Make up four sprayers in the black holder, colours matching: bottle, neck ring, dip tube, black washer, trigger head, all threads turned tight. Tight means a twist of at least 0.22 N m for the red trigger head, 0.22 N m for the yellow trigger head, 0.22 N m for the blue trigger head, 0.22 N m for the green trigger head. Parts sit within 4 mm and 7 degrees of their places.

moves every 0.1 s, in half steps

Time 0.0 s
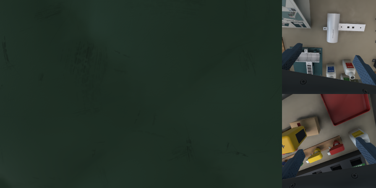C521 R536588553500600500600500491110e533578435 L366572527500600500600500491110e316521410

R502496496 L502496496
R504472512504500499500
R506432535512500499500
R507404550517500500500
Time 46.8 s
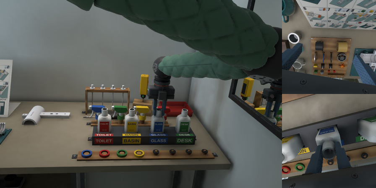C521 R527614491500600500600500510026e570521377 L260572515500600500600500491110e210521398

hold
hold
hold
hold
hold
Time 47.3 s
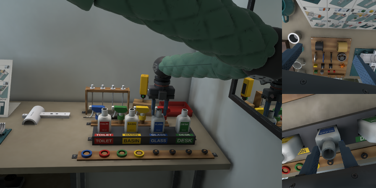C521 R527615491500600500600500510042e570521377 L260572515500600500600500491110e210521398

R500488497
R500472497e500490510
R500464493
R501462484
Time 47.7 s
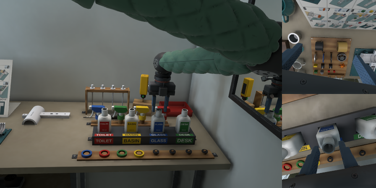C521 R527609490500600500600500510042e571518377 L260572515500600500600500491110e210521398

R499482461500500500513
R498510432
R489536411
R478548409
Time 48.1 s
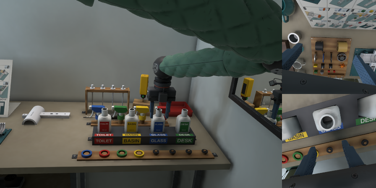C521 R526612478500600500600500509055e575515368 L260572515500600500600500491110e210521398

R461556417
R450560428
R441562439
R433562450e487534509
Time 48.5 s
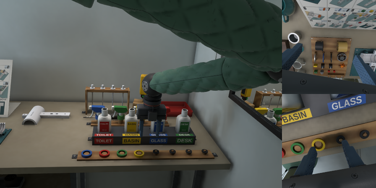C521 R514627461500600500600500509055e575518362 L260572515500600500600500491110e211521398

R443550463500498500500
R463534477
R481522487
R492516493
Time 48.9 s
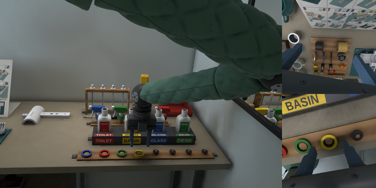C521 R507634457500600500599500510055e573523364 L260572515500600500600500491110e211521398

R500510497
R502506499
hold
hold
hold
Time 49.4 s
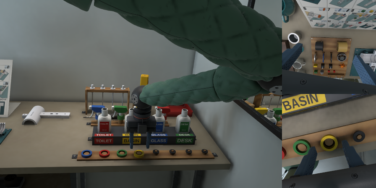C521 R507636457500600500599500510055e572524364 L260572515500600500600500491110e211521398

R501508494
R500520493
R500530493
R500530497
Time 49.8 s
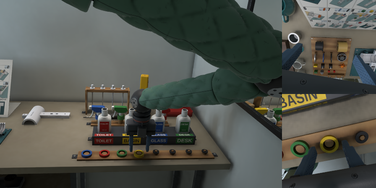C521 R507640456500600500599500510055e572526364 L260572515500600500600500491110e211521398

R500522497
R500510497
hold
R502500499
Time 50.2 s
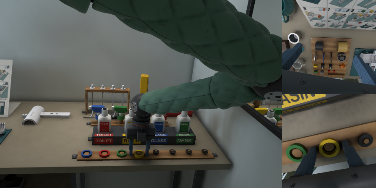C521 R507643456500600500599500510055e571527365 L260572515500600500600500491110e211521398

R502498499501500502460
R500498497501500502460
R500498497500500500460
hold
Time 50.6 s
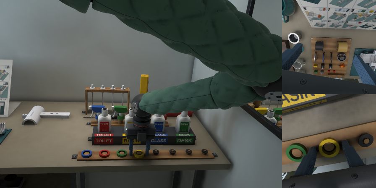C521 R507644456500600500599500510055e571527364 L260572515500600500600500491110e211521398

hold
hold
R502498499500500500490
R502498499500500500490
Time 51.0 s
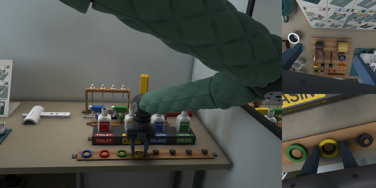C521 R507644456500600500599500511041e571527365 L260572515500600500600500491110e211521398

R500488497500500500490
R500472497
R500446500
R498416507
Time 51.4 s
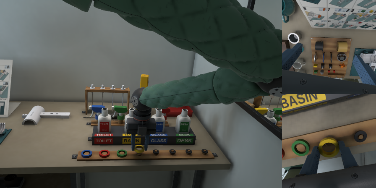C521 R507635456500600500599500510041e572525364 L260572515500600500600500491110e211521398

R494398519
R492396533e507470522
R485406548
R480414564
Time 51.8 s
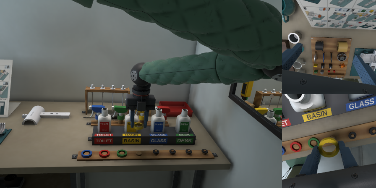C521 R505616463500600500599500511041e574518366 L260572515500600500600500491110e211521398

R477426577
R475440585
R475456585
R479480573
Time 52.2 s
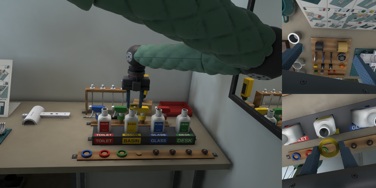C521 R499602484500600499599500510041e569521379 L260572515500600500600500491110e211521398

R487496549
R494508519
R500510503
R505508496
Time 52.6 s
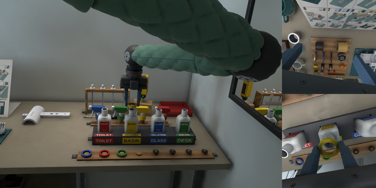C521 R497604488500600500599500511041e566524384 L260572515500600500600500491110e210521398

hold
hold
hold
hold
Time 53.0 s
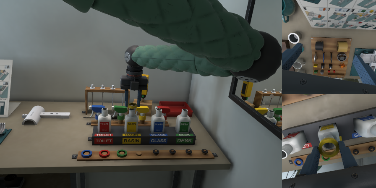C521 R497605488500600500599500511041e566524384 L260572515500600500600500491110e210521398

R499508496
R499516496
R501522494
R502526496
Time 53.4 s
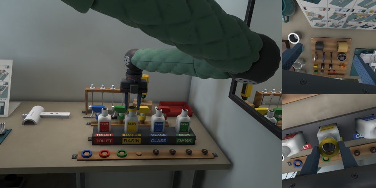C521 R497609488500600500599500511041e565525384 L260572515500600500600500491110e210521398

R500528497
R500526500
R502522499e491508514
R500514497500500500513
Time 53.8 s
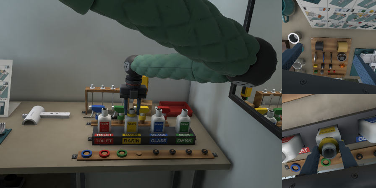C521 R497615488500600500599500511041e564527385 L260572515500600500600500491110e210521398

hold
hold
R503498498
hold
hold
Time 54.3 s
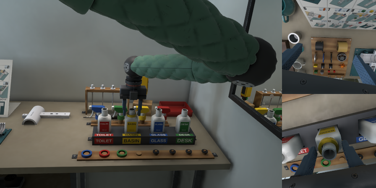C521 R497615488500600500599500511054e564527385 L260572515500600500600500491110e210521398

hold
hold
R500482497
R500466497
R501456494
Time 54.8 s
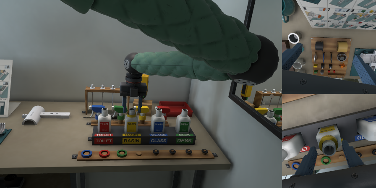C521 R497611488500600500599500510054e565526385 L260572515500600500600500491110e210521398

R501456484
R496476458
R492504432
R482530419
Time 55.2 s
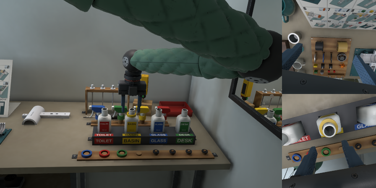C521 R496607480500600500599500510054e568523379 L260572515500600500600500491110e210521398

R474542417
R461552420
R451556427
R445556441e485534503
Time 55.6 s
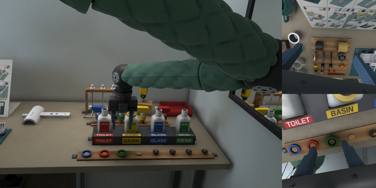C521 R486620461500600500599500511054e569527373 L260572515500600500600500491110e211521398

R438558449e479540513
R438556459
R445550469
R462536478
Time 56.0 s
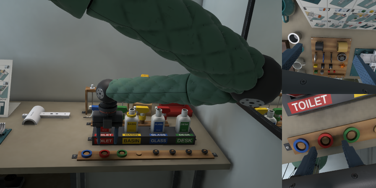C521 R475631454500600500599500510054e564535375 L260572515500600500600500491110e211521398

R482522489
R494514495
R500512497
R502508499
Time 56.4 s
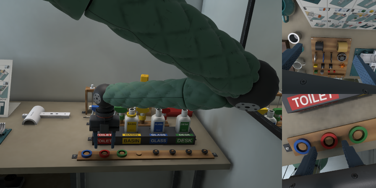C521 R472635453500600500599500510054e563538375 L260572515500600500600500491110e211521398

hold
hold
R503498498
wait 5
R502500499
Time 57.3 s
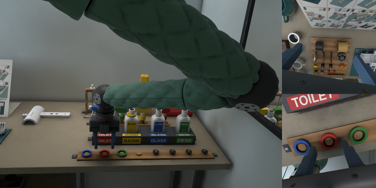C521 R472636453500600500599500510054e563539375 L260572515500600500600500491110e211521398

hold
hold
R503498498
hold
R502504499
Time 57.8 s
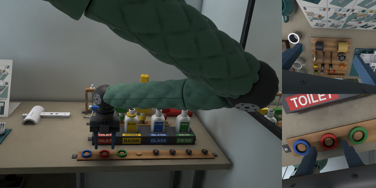C521 R472636453500600500599500510054e563539375 L260572515500600500600500491110e211521398

R502514499
R502524499
R502530499
R499528498
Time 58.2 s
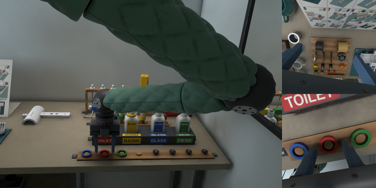C521 R472641453500600499599500511054e561541375 L260572515500600500600500491110e211521398

R500518497
hold
R503500498
R502498499503500500460
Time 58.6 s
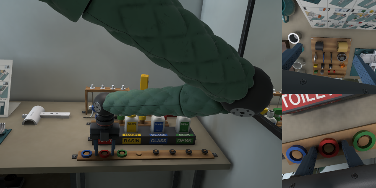C521 R472644453500600500599500511054e561542375 L260572515500600500600500491110e211521398

R502498499500500500460
R502498499500500500460
hold
R500498497500500500490
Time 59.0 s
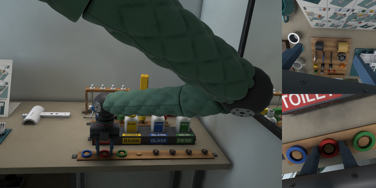C521 R472644453500600500599500510041e561542375 L260572515500600500600500491110e211521398

R502498496500500500490
R503496498500500500490
R502482499
R500462500
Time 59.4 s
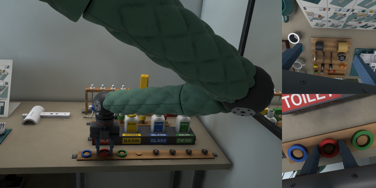C521 R472641453500600500599500510041e561542375 L260572515500600500600500491110e211521398

R500432503e511472512
R500408510
R499398526
R496402538
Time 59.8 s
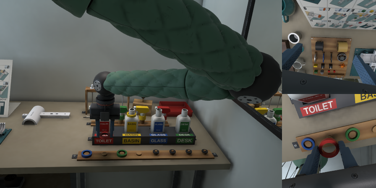C521 R472622457500600500599500510041e564534377 L260572515500600500600500491110e211521398

R493406555
R491418569
R490432584
R489446590e467500574
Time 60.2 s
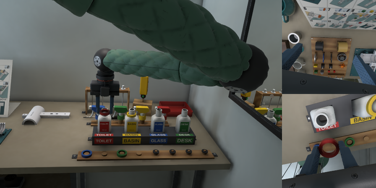C521 R469605474500600499599500510041e561532387 L260572515500600500600500491110e211521398

R491470579
R493488562
R498502531
R502508509503500500500
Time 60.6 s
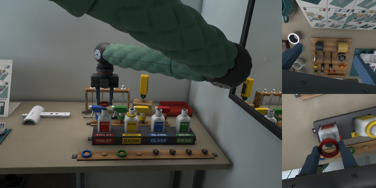C521 R468604485500600499599500510041e557533396 L260572515500600500600500491110e210521398

R503508498
R502504496
hold
hold
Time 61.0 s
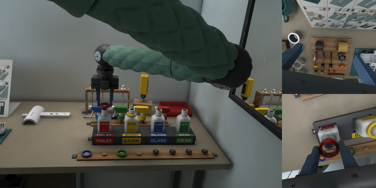C521 R468605485500600500599500510041e556533395 L260572515500600500600500491110e210521398

hold
hold
R502508499
R503516498
